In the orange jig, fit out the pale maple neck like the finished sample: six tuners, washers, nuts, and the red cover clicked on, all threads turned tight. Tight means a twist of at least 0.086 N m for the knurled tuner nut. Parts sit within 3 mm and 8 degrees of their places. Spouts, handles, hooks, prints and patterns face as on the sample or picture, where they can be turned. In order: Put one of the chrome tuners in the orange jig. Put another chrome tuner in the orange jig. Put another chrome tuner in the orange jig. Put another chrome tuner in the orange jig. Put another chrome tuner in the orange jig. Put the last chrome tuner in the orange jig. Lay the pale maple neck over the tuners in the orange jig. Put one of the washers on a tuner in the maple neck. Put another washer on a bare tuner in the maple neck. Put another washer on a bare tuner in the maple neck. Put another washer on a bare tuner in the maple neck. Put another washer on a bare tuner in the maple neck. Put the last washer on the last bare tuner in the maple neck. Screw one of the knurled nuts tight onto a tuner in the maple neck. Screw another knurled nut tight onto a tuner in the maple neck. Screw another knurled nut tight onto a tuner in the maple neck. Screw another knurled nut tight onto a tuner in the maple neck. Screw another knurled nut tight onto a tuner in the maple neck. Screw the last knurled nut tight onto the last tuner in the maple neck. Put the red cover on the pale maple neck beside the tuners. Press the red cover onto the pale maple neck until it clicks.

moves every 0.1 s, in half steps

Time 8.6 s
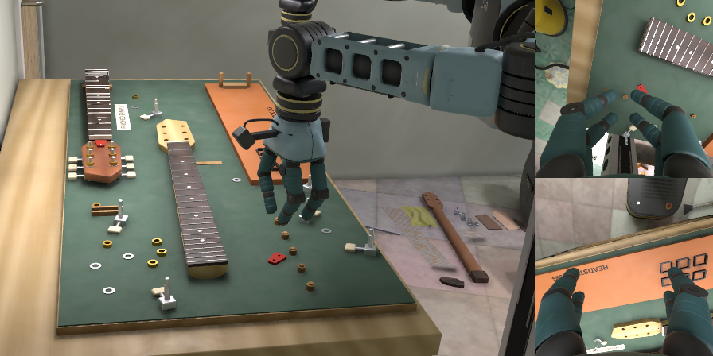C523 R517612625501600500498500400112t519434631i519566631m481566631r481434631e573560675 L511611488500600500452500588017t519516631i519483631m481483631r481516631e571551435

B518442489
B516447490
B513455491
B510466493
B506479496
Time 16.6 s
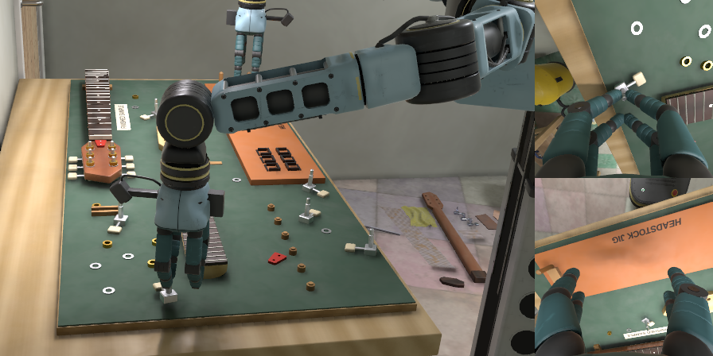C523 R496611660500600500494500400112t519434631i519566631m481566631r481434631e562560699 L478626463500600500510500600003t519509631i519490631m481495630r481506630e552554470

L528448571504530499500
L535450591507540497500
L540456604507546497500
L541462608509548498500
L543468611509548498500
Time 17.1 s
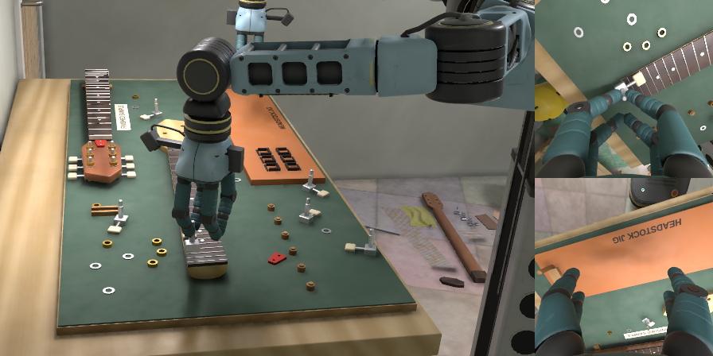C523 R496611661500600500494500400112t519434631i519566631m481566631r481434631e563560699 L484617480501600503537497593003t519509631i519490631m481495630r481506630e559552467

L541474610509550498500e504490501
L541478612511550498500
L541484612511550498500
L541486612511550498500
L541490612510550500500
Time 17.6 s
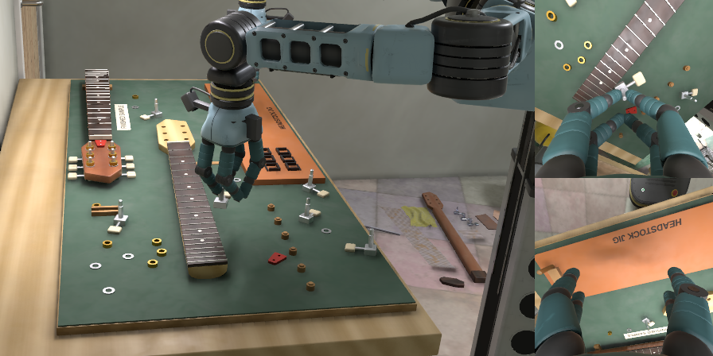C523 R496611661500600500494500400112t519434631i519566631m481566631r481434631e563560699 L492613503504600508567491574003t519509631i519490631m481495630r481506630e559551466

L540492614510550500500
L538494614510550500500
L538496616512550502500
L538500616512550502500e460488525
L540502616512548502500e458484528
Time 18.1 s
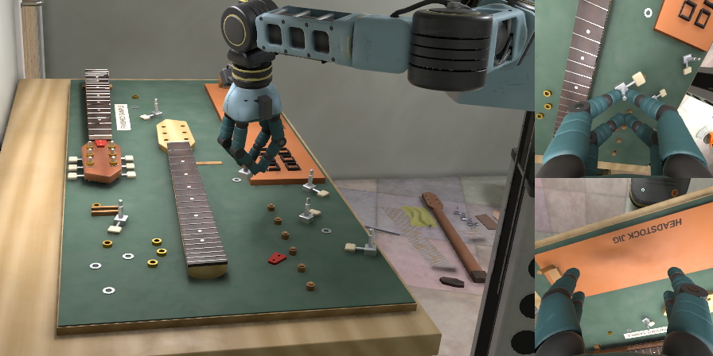C523 R496611661500600500494500400112t519434631i519566631m481566631r481434631e563560699 L499612527506599513589489545003t519509631i519490631m481495630r481506630e553549470

L538504616512548502500e452484533
L537506618514548503500e447488540
L537510618513550505500e443490548
L537512618513550505500
L537514618513550505500
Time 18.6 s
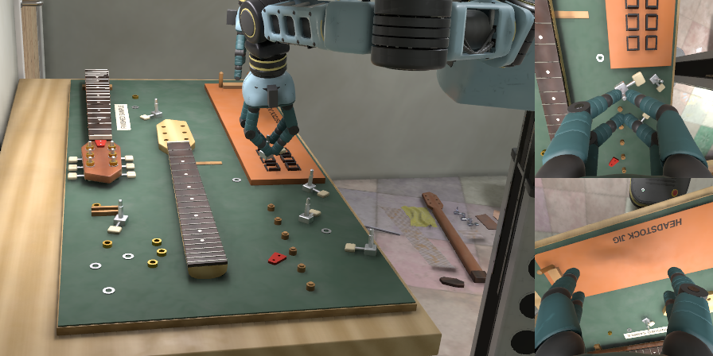C523 R496611661500600500494500400112t519434631i519566631m481566631r481434631e563560699 L507613551509598517599489511003t519509631i519490631m481495630r481506630e543547478

L537518620513548505500
L537524618513548505500
L535528611513544507500
L531532598513538507500
L526536575511528504500
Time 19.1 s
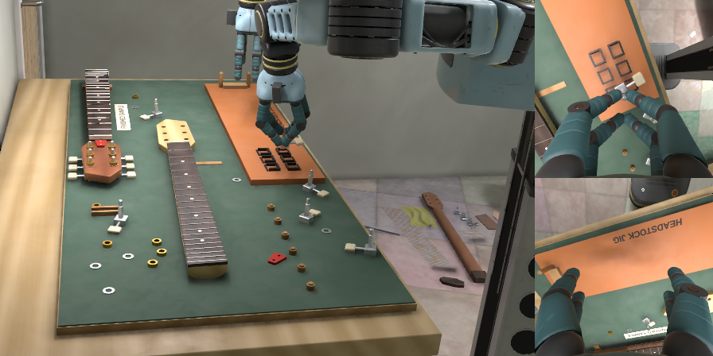C523 R496611661500600500494500400112t519434631i519566631m481566631r481434631e563560699 L513618575512597521597493477003t519509631i519490631m481495630r481506630e531548492

L518534551507520504500e475516542
L511524527e487506522
hold
L504504503502502500500
hold
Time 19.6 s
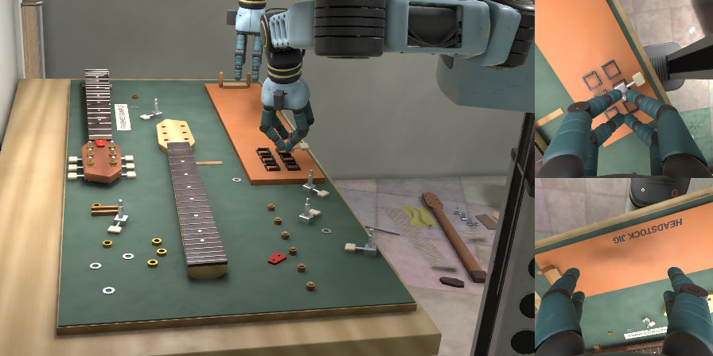C523 R496611661500600500494500400112t519434631i519566631m481566631r481434631e563561699 L516623581512597523595496469003t519509631i519490631m481495630r481506630e528550497

hold
hold
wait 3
L501500496
hold
hold
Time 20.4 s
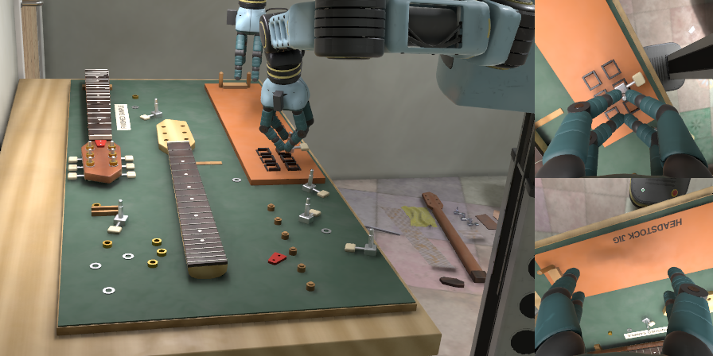C523 R496611661500600500494500400112t519434631i519566631m481566631r481434631e563561699 L515623581512596523595496468003t519509631i519490631m481495630r481506630e528550497

hold
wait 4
L502504500504502493500
L502510502504504489500
L502514500504504489500
L502514500
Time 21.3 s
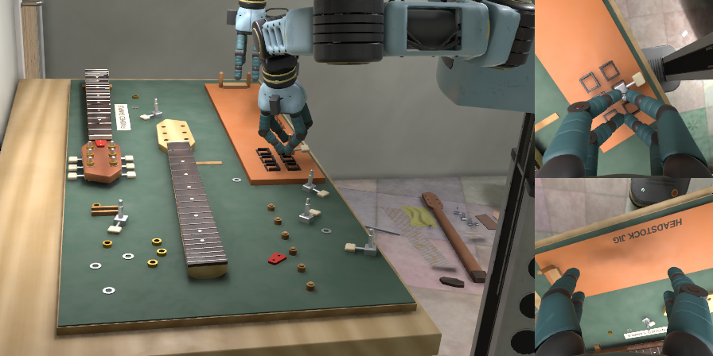C523 R496611661500600500494500400112t519434631i519566631m481566631r481434631e563561699 L515625582518595525594491467003t519509631i519490631m481495630r481506630e528552497

L502512498
hold
L503504496
L503502496498502500500
L503500496494502499500
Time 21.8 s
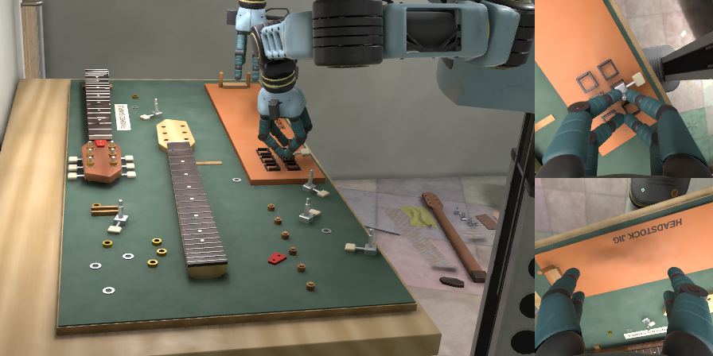C523 R496611661500600500494500400112t519434631i519566631m481566631r481434631e563561699 L516626581519595525594490466003t519509631i519490631m481495630r481506630e528553497

L502498500486502497500
L499498504478502496500
L498498510473502494500
L496498509472502496500
L496498509478502500500
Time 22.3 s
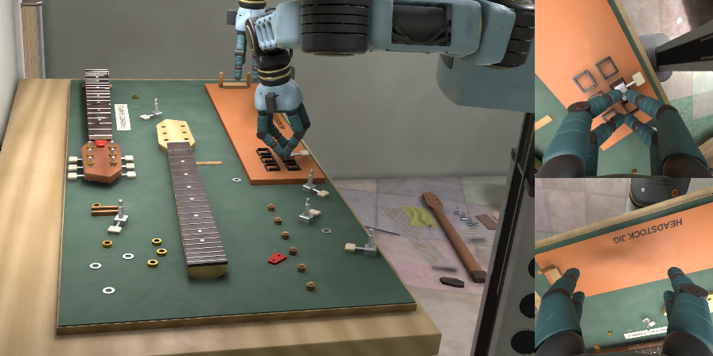C523 R496611661500600500494500400112t519434631i519566631m481566631r481434631e563561699 L515626582522597509593482467003t519509631i519490631m481495630r481506630e524551506

L499498506485502505500
L502500502492502511500
L504500501495500513500
L506502499499500514500t500494498i500508497m500506498r500494498
L506502499500500510500t500498499i500503499m500502499r500498499
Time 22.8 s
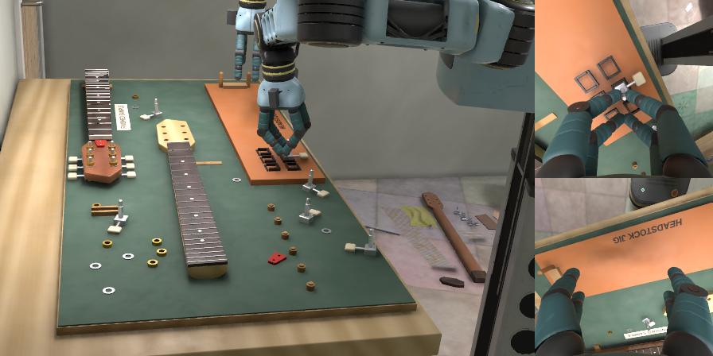C523 R496611661500600500494500400112t519434631i519566631m481566631r481434631e563561699 L515627583515599503594487467003t519509631i519490632m481494630r481507630e523549510

Lt500501500i500499500m500499500r500501500
L502500500500500502500t500503500i500497500m500497500r500503500
Lt500505500i500495500m500495500r500505500
Lt500506500i500495499m500493500r500506500
L502498498t500504499i500498499
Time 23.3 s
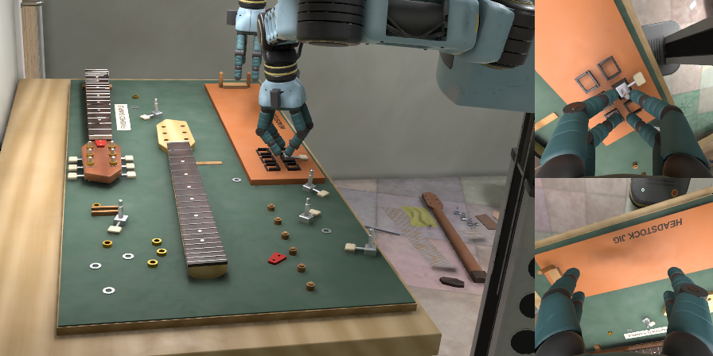C523 R496611661500600500494500400112t519434631i519566631m481566631r481434631e563561699 L515627583514599503594488467014t519515631i519485631m481488631r481512630e523549510

Lt500501500
Lm500498500
Lr500501500
L502500498
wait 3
L503488495500504502500
L504476489499510504500t500501500i500499501m500498501r500502501
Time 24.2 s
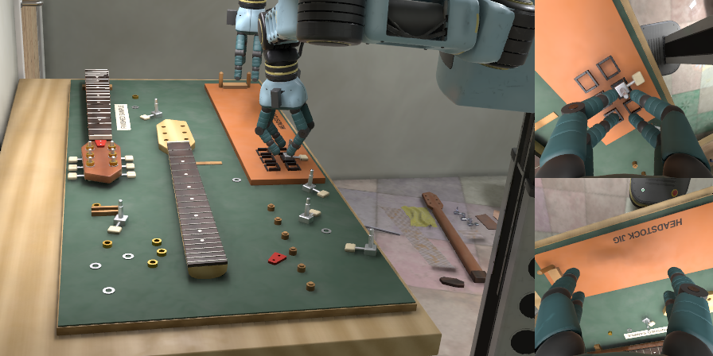C523 R496611661500600500494500400112t519434631i519566631m481566631r481434631e563561699 L515626583513599503593489466014t519515631i519485631m481486631r481515631e523549510

L507468477500520510500i500499501
L511466466500530512500i500499500m500498500e512474472
L513470458499538516500r500501500e515472466
L513476456497542516500e515476464
L513484456497544516500e517482467
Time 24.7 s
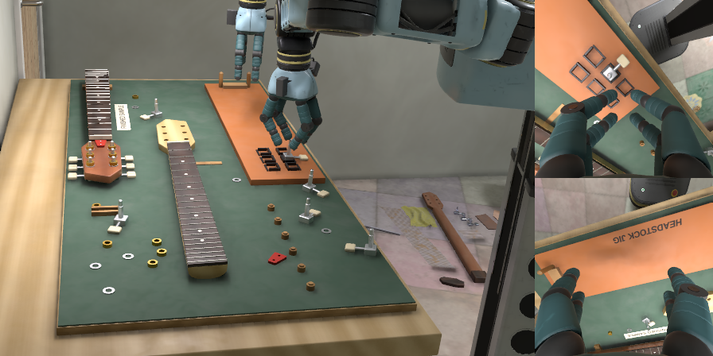C523 R496611661500600500494500400112t519434631i519566631m481566631r481434631e563560699 L517620575503600500584497445016t519516631i519484631m481484631r481516631e526543503

L513488456495542515500
L513490456493542515500
L515492456493542515500
L515494456491542514500
L515498456491542513500
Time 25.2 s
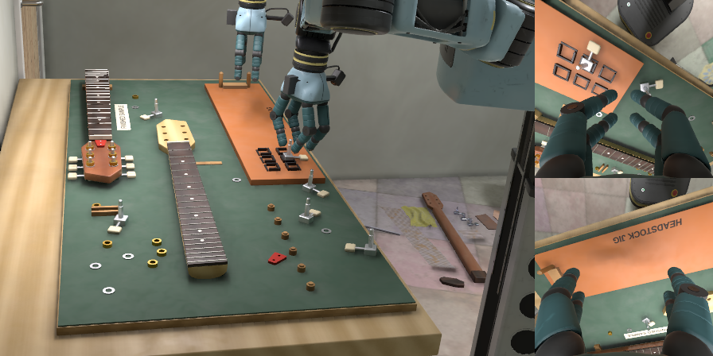C523 R496611661500600500494500400112t519434631i519566631m481566631r481434631e563561699 L519618566492600496563502422016t519516631i519484631m481483631r481516631e530541496

L515502458489542512500
L515506458489542512500
L516514462489538512500
L513518468490532510500
L510514480493520507500
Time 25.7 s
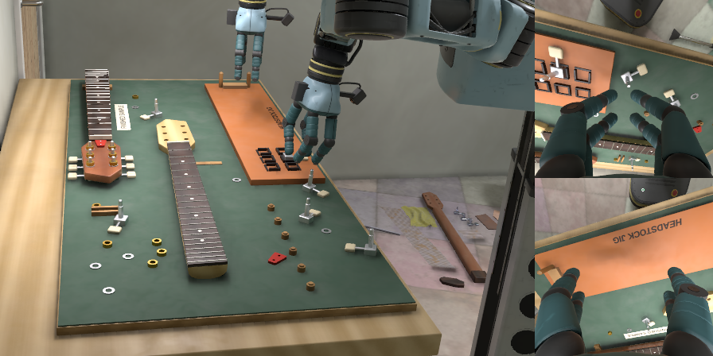C523 R496611661500600500494500400112t519434631i519566631m481566631r481434631e563561699 L522621558482598493539501408016t519516631i519484631m481483631r481516631e533541490

hold
L503502496
hold
hold
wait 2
L502510498500502502500
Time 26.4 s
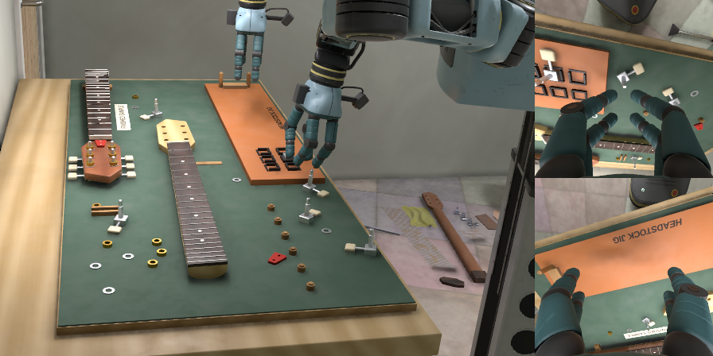C523 R496611661500600500494500400112t519434631i519566631m481566631r481434631e563561699 L522621558481598492537500407016t519516631i519484631m481483631r481516631e533541490

L504522499
L504534501
L502538500
L502532498
L502522498
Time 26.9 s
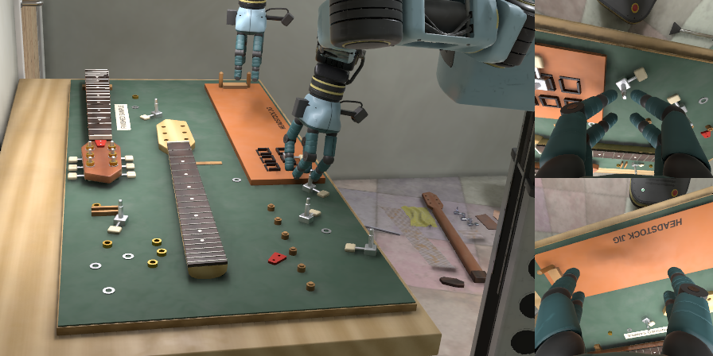C523 R496611661500600500494500400112t519434631i519566631m481566631r481434631e563561699 L522628558481598492536500407016t519516631i519484631m481483631r481516631e532544491

L502510498502500500500
hold
hold
Lt500494500i500505500m500504500r500495500
hold
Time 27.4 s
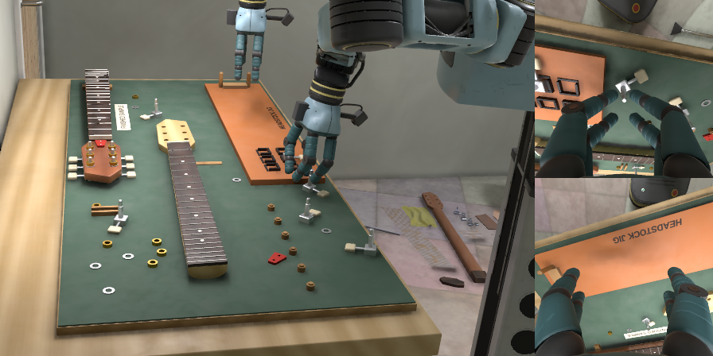C523 R496611661500600500494500400112t519434631i519566631m481566631r481434631e563561699 L522629558480598493536500407011t519513631i519486631m481485631r481514631e532545491

Lt500494500i500505500m500504500r500495500
Lt500494500i500505500m500504500r500495500
Lt500494500i500505500m500504500r500495500
Lt500500499i500500499m500504501r500495500
Lt500501499i500500499m500504500r500495500
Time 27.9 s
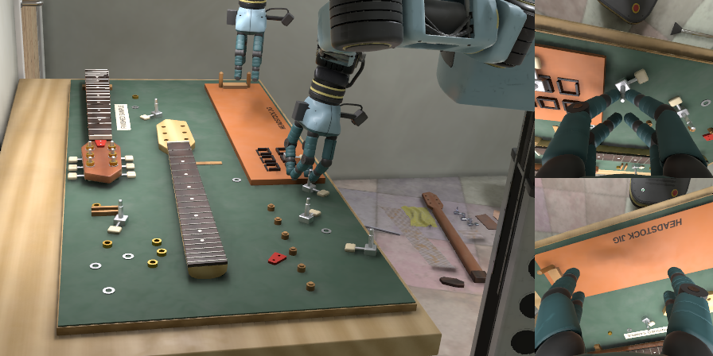C523 R496611661500600500494500400112t519434631i519566631m481566631r481434631e563561699 L522629558480598493536500407006t519509632i519488632m481491631r481507631e532545491

Lm500505500
Lt500496499i500505499m500503499r500498499
Lt500493497i500510496m500507496r500493496
Lt500492497i500512496m500509495r500491495
hold
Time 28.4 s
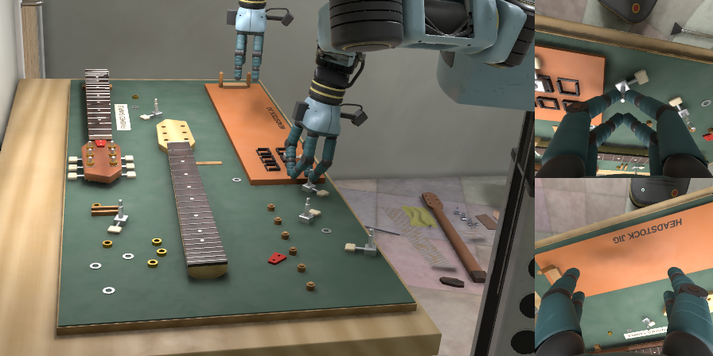C523 R496611661500600500494500400112t519434631i519566631m481566631r481434631e563561699 L522629558480598493536500407003t519508631i519489631m481493630r481505630e532545491

hold
L500490502500498500500
L499480504502492498500
L498470510507480495500e504484503
L495468515509470494500
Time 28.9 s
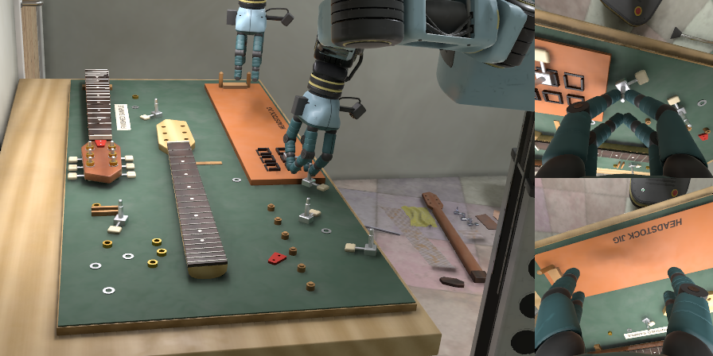C523 R496611661500600500494500400112t519434631i519566631m481566631r481434631e563561699 L521626559482598494542502409003t519508631i519489631m481493630r481505630e532544491

L494472521512462492500
L493478523512460490500
L493484523512458490500
L494488521511458488500
L494492521511456488500
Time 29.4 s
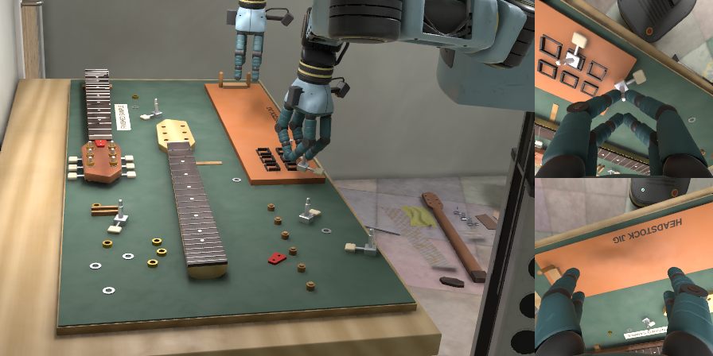C523 R496611661500600500494500400112t519434631i519566631m481566631r481434631e563561699 L520622563491600497567504426003t519508631i519489631m481493630r481505630e532543492

L493494523511458488500
L495496524508458489500
L495498524508458489500
L495500524506456489500
L497502524507458487500
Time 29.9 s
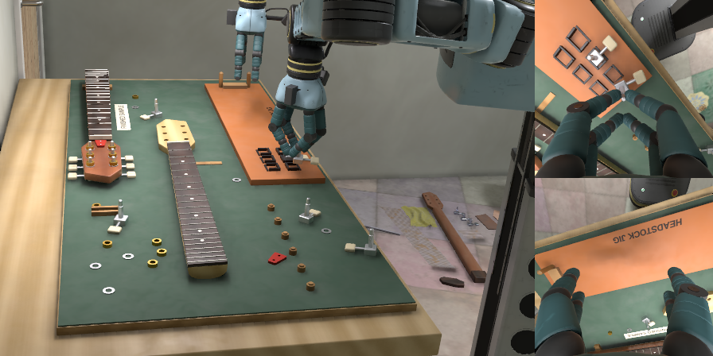C523 R496611661500600500494500400112t519434631i519566631m481566631r481434631e563561699 L519622569500600502587501450003t519508631i519489631m481493630r481505630e530544495

L495504524507460487500
L496506522504464489500
L499506514504476493500
hold
hold
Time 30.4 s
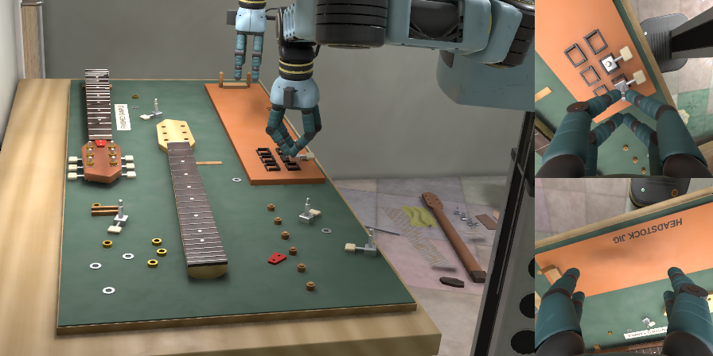C523 R496611661500600500494500400112t519434631i519566631m481566631r481434631e563561699 L518623572505600505595497468003t519508631i519489631m481493630r481505630e528546497

L502500498500498500500
hold
hold
hold
L500504498506496493500
L501510496509492487500
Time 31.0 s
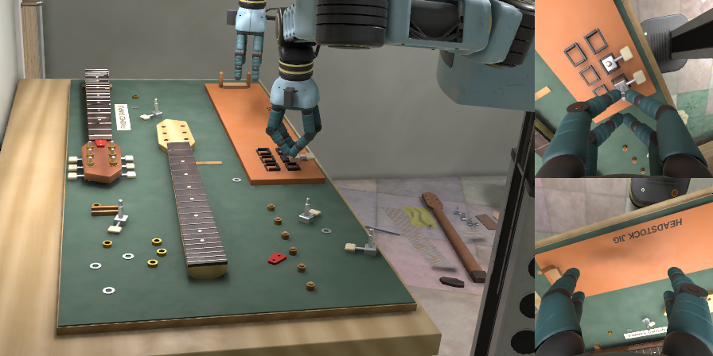C523 R496611661500600500494500400112t519434631i519566631m481566631r481434631e563561699 L518623572506600505595496469003t519508631i519489631m481493630r481505630e528547497

L501514496509492487500
L503512496
L502510498
L502508498
L503506496
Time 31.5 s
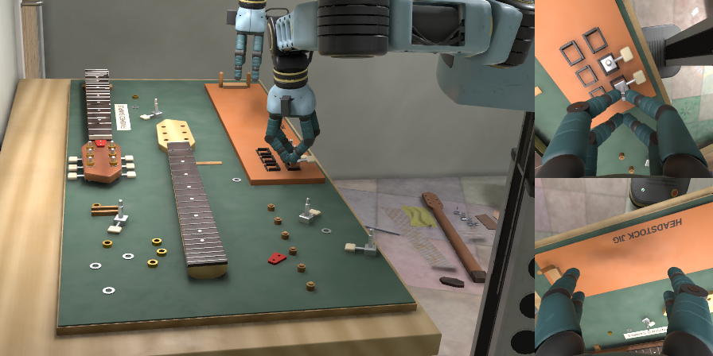C523 R496611661500600500494500400112t519434631i519566631m481566631r481434631e563561699 L518626572511599509596491472003t519508631i519489631m481493630r481505630e529549495

L503502495498500500500
L503500496494502499500e493494517
L500498500486502497500e486486530
L499498506478502496500
L498498510471504494500
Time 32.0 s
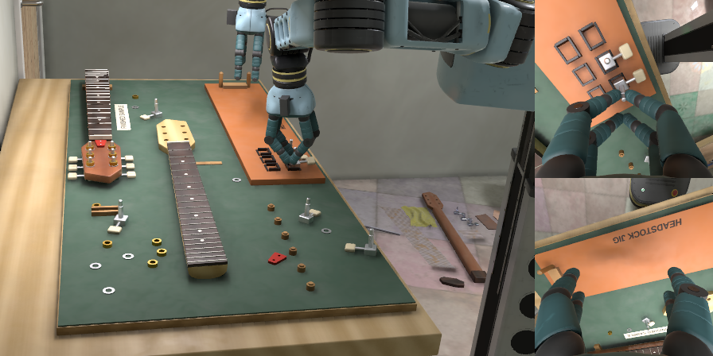C523 R496611661500600500494500400112t519434631i519566631m481566631r481434631e563561699 L518626571513599503595488472003t519508631i519489631m481493630r481505630e527548499

L498496512472502496500
L496496509477502502500
L499498506487502505500
L502500502492502509500
L506502501495500513500
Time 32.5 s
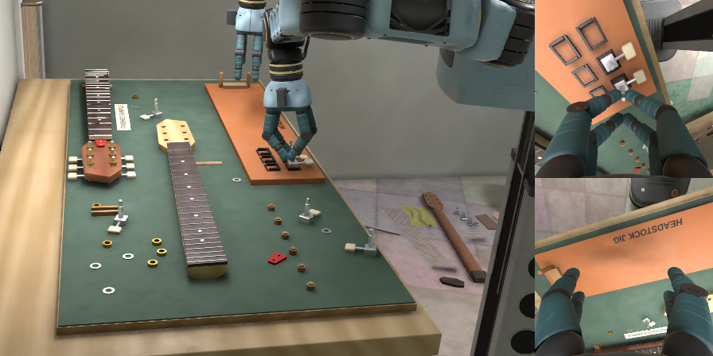C523 R496611661500600500494500400112t519434631i519566631m481566631r481434631e563561699 L517626573512598488595485473003t519508631i519489631m481493630r481505630e523546509

L508504500497500514500t500495498i500508496m500506497r500494497
L506504499500500512500t500498499i500503499m500502499r500498499
L504502499t500501500i500499500m500499500r500501500
Lt500503500i500497500m500497500r500503500
Lt500505500i500495500m500495500r500505500
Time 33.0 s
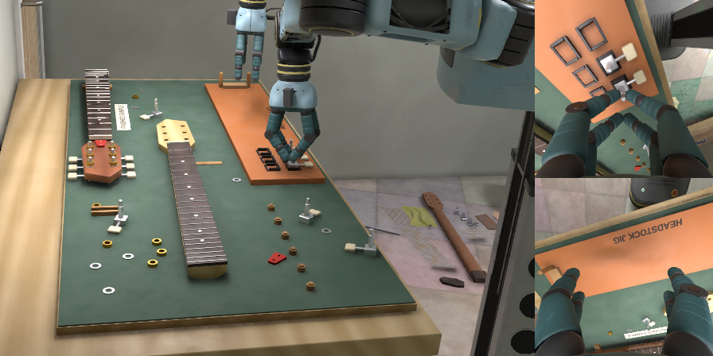C523 R496611661500600500494500400112t519434631i519566631m481566631r481434631e563561699 L518626573505599487596491473006t519510631i519487632m481491631r481507631e523545509

Lt500506500i500495500m500494500r500507500
Lt500504500i500498500r500507500
R502498498
hold
hold
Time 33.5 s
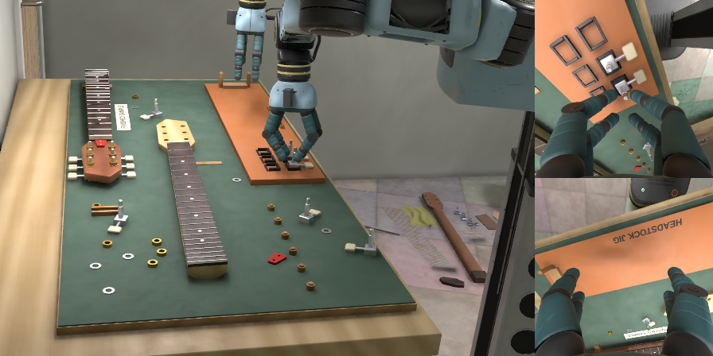C523 R496611661500600500494500400112t519434631i519566631m481566631r481434631e563561699 L518626573505599487596491473015t519515631i519484632m481486631r481515631e523545509

L502488490500496500500
L504478478500490502500t500501500i500499499m500498500r500502500
L509472455501480504500
L512472431503470507500
L514476409505460507500
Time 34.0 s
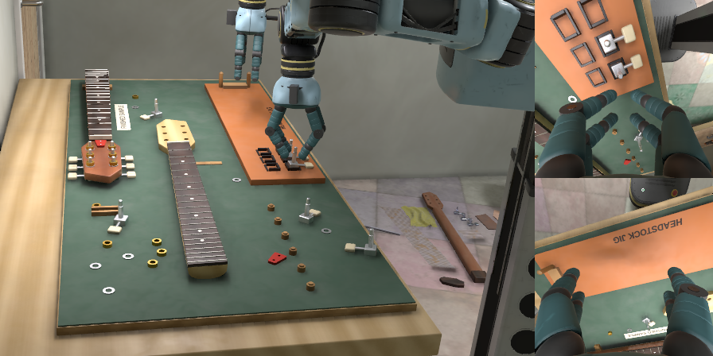C523 R496611661500600500494500400112t519434631i519566631m481566631r481434631e563561699 L519622566504599488599494484017t519516631i519483631m481484631r481517631e526543502

L515480397507454507500
L518486393507452507500
L518492393507452507500e585510393
L517496395505452507500
L517500395505452505500
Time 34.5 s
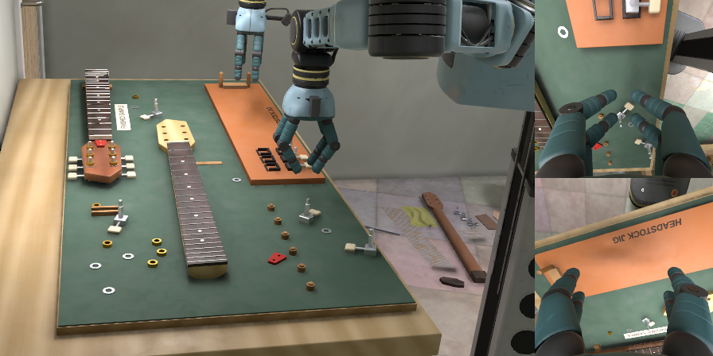C523 R496611661500600500494500400112t519434631i519566631m481566631r481434631e563561699 L522620544502600495598499518017t519516631i519483631m481484631r481517631e543544479

L519504398505452503500
L518508402507452504500
L516512413505458503500
L512516433504468503500
L509512457500480502500
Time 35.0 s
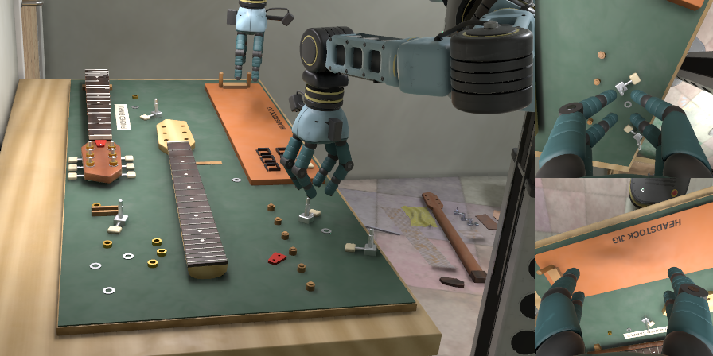C523 R496611661500600500494500400112t519434631i519566631m481566631r481434631e562561699 L524622526500600501589500547017t519516631i519483631m481484631r481517631e566553464

hold
hold
hold
L502500500500500500500
hold
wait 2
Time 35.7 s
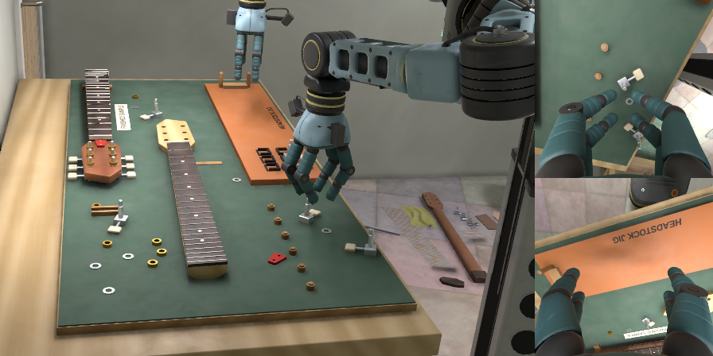C523 R496611661500600500494500400112t519434631i519566631m481566631r481434631e562561698 L525622524500600500587500549017t519516631i519483631m481484631r481517631e569555463

L502510502
L502522502
L502532502
L502536500
L502530500
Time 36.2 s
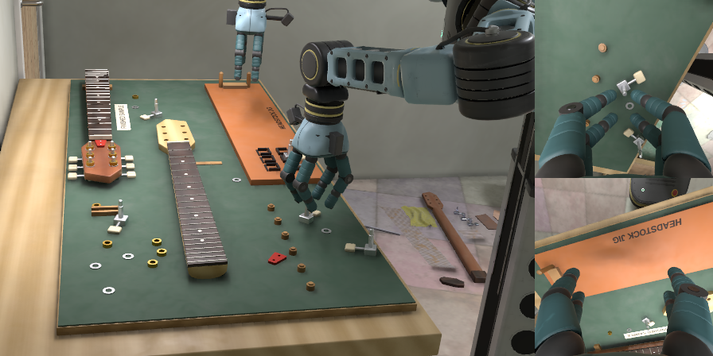C523 R496611661500600500494500400112t519434631i519566631m481566631r481434631e562561698 L525627525500600500587500549017t519516631i519483631m481484631r481517631e567555463

L502520500
L502510500
hold
hold
Lt500495500i500504500m500504500r500496500
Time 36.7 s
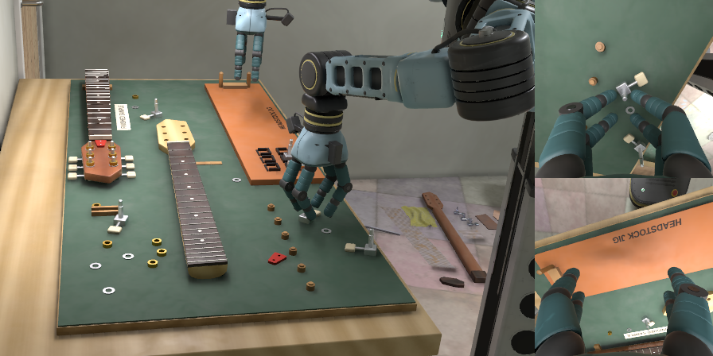C523 R496611661500600500494500400112t519434631i519566631m481566631r481434631e562561698 L525630525500600500587500549017t519516631i519483631m481484631r481517631e566555463

hold
Lt500495500m500504500r500496500
Lt500495500i500504500m500504500r500496500
Lt500495500i500504500m500504500r500496500
Lt500495500m500504500r500496500
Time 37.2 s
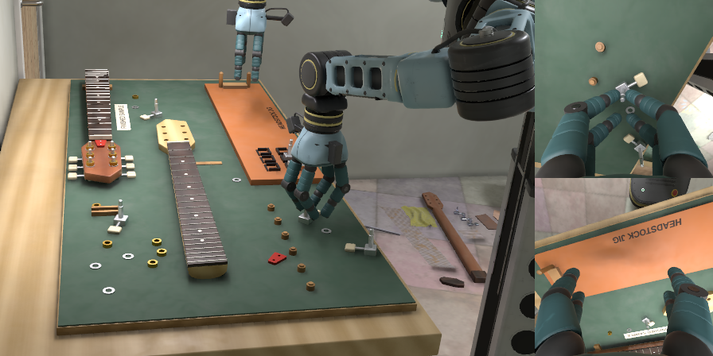C523 R496611661500600500494500400112t519434631i519566631m481566631r481434631e562561698 L525630525500600500587500549005t519509632i519488631m481490631r481510631e566555463

Lt500500499i500499500m500504500r500496500
Lt500501499m500504500r500496500
Lm500504501r500496501
Lt500498499i500503499m500501499r500499499
Lt500494498i500508497m500506497r500494497
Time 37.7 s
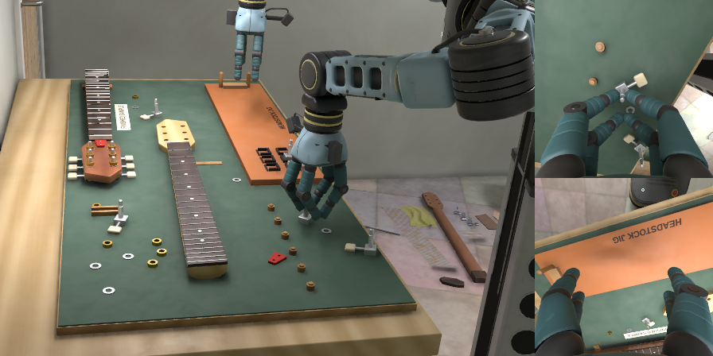C523 R496611661500600500494500400112t519434631i519566631m481566631r481434631e562561698 L525630525500600500587500549005t519509631i519487631m481493631r481507631e566555463

Lt500493497i500511496m500509495r500491495
Lt500495498i500508497m500507497r500493497
Li500508497
hold
Lt500495498m500507497
hold
Li500509497r500493497
hold
L502492500500498500500m500507496
L504482503500496500500
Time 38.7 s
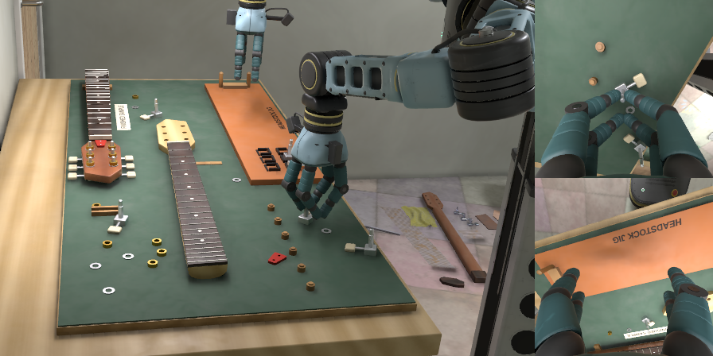C523 R496611661500600500494500400112t519434631i519566631m481566631r481434631e562561698 L525630525500600500587500549003t519508630i519489631m481494630r481506630e566555463

L502470513500488500500
L501458525498474502500t500496499
L498452540495458503500t500498500i500503499m500507498
L495450556495444503500t500497499i500504498m500508497r500492496
L494456568495434505500i500505498
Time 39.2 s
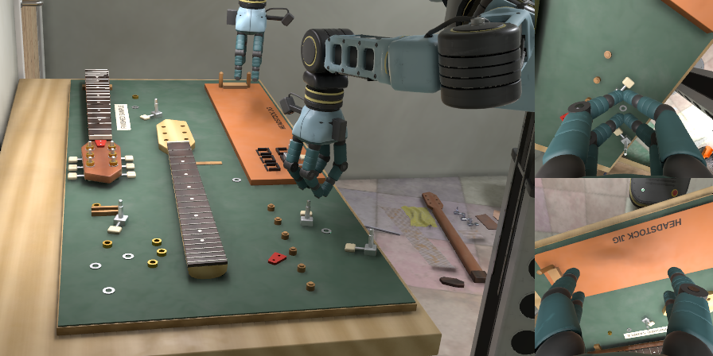C523 R496611661500600500494500400112t519434631i519566631m481566631r481434631e562561698 L524622530499600498575502566000t519505630i519493629m481494630r481506630e561552466

L494464572495430505500
L493472574494428507500
L491478574494426509500
L491484574496426509500t500499500i500501500m500503499r500497499
L489486575496426509500
